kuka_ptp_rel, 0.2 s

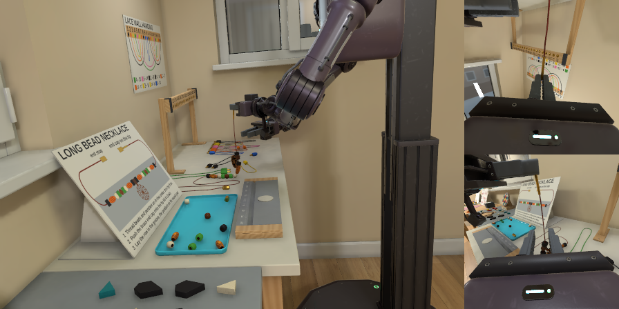R joints -32 51 -17 99 -1 39 -151, 395 -213 155, 71 71 -6, 71 -71 -1, 26. L joints 35 21 -99 100 45 -15 32, 431 -169 267, 71 -71 -1, 71 71 1, 3. Torso joints 835. Base. Camera 305 1141 417, 11 -96 -24, -99 -9 -8

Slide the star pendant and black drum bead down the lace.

R: PTP_REL {A1 -3.44, A2 1.98, A3 3.90, A4 6.97, A5 1.95, A6 -2.38, A7 3.01}
L: GRIP(0.0)
